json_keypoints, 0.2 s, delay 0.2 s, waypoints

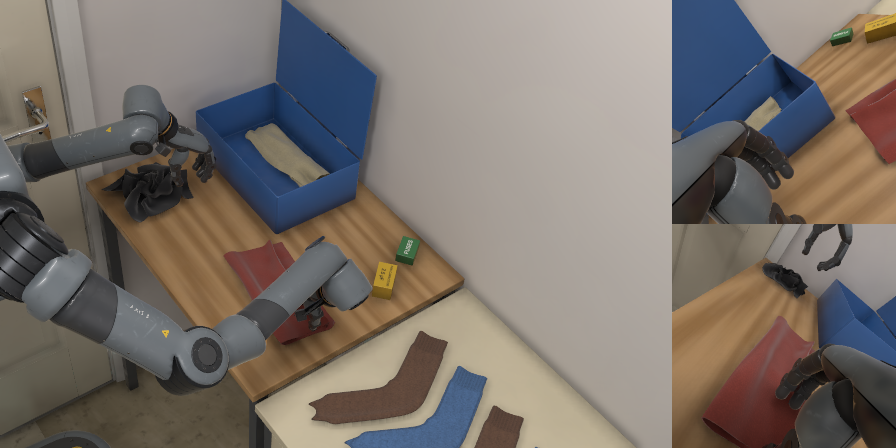R 584 -182 849, 1 5 -100, 8 100 5, 46, tips 17 15 123, 26 78 125, 6 78 125, -15 78 121. L 522 189 942, -10 -1 -100, -100 0 9, 37, tips 16 -20 123, 26 -73 125, 6 -73 125, -15 -73 121. Base. Camera -69 -1134 2242, 42 57 -70, 84 -54 7
{"right": {"points": [583.4, -187.9, 968.7, 581.6, -215.4, 847.3, 587.0, -149.5, 850.3], "thumb": [16.8, 15.4, 123.3], "index": [26.4, 77.8, 124.6], "middle": [5.6, 78.4, 124.7], "ring": [-15.3, 77.8, 121.1]}, "left": {"points": [533.4, 189.8, 1061.6, 493.8, 188.8, 944.9, 550.2, 188.7, 939.5], "thumb": [16.3, -20.1, 123.4], "index": [25.9, -73.1, 124.7], "middle": [5.6, -73.2, 124.9], "ring": [-14.9, -73.0, 121.1]}, "base": [0.0, 0.0, 0.000]}

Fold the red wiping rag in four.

{"right": {"points": [583.8, -187.5, 946.9, 582.6, -213.2, 825.1, 588.0, -147.2, 829.2], "thumb": [16.9, 14.8, 123.3], "index": [25.9, 77.9, 124.6], "middle": [5.6, 78.4, 124.3], "ring": [-14.9, 78.1, 121.2]}, "left": {"points": [533.5, 189.9, 1061.5, 493.8, 188.9, 944.8, 550.3, 188.8, 939.3], "thumb": [16.9, -20.3, 123.4], "index": [25.6, -73.1, 124.7], "ring": [-14.6, -72.3, 121.9]}, "base": [0.2, 0.0, 0.000]}
